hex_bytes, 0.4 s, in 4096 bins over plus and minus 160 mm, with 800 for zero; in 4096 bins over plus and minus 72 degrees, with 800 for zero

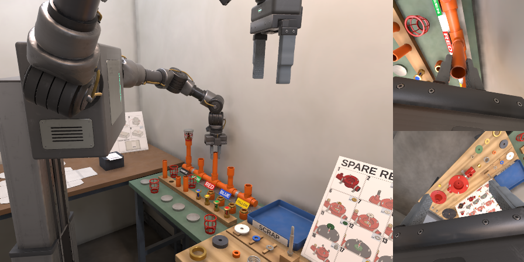R 132 27 512, 0 100 0, -12 0 99, 110. L 102 505 1393, 0 100 1, 98 0 18, 25. Base. Camera 668, 0 25 97, 100 -1 0

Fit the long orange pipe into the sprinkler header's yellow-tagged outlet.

8008008008008008000007FF8008008008077FFA4A800800800
